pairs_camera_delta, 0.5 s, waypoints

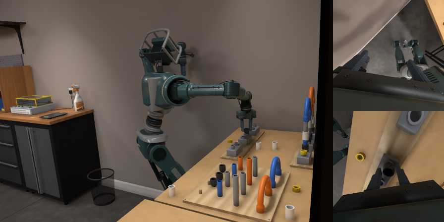R 501 114 1744, 8 98 20, 99 -10 9, 39. L 129 -284 2128, 8 98 20, 7 20 -98, 110. Base. Camera 585, -8 -98 -21

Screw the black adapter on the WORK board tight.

R: position x=+0 y=+0 z=-1 rotation rx=-4.7 ry=-59.4 rz=-12.1 | L: position x=+0 y=+0 z=+0 | base forward=+0 left=+0 turn_left=+0.0
